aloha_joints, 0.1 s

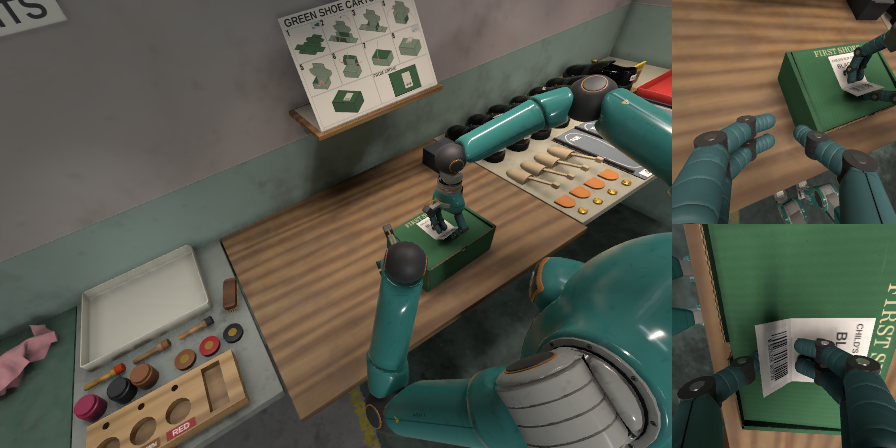R joints 111 40 -98 90 108 -71 64, 468 -48 118, -7 -1 -100, 100 5 -7, 27, tips 0 -25 144, 12 18 144, -12 18 144. L joints 37 27 0 140 -132 115 -59, 417 159 185, 50 -36 -79, -35 -92 19, 18, tips 0 18 145, 12 -17 147, -12 -17 146. Torso joints 467. Base. Camera 26 475 824, 66 -29 -70, -52 -85 -14
[0.651, 0.471, 0.001, 2.442, -2.311, 2.002, -1.038, 0.14, 0.000, 0.018, 0.145, 0.012, -0.017, 0.147, -0.012, -0.017, 0.146, 1.931, 0.696, -1.717, 1.571, 1.884, -1.246, 1.122, 0.21, 0.000, -0.025, 0.144, 0.012, 0.018, 0.144, -0.012, 0.018, 0.144, 0.467, 0.000, 0.000, 0.000]

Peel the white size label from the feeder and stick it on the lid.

[0.652, 0.471, 0.001, 2.440, -2.311, 2.001, -1.039, 0.15, 0.000, 0.019, 0.145, 0.012, -0.017, 0.147, -0.012, -0.016, 0.146, 1.927, 0.703, -1.715, 1.591, 1.891, -1.248, 1.130, 0.64, 0.000, -0.051, 0.145, 0.012, 0.050, 0.146, -0.012, 0.049, 0.146, 0.467, 0.000, 0.000, 0.000]
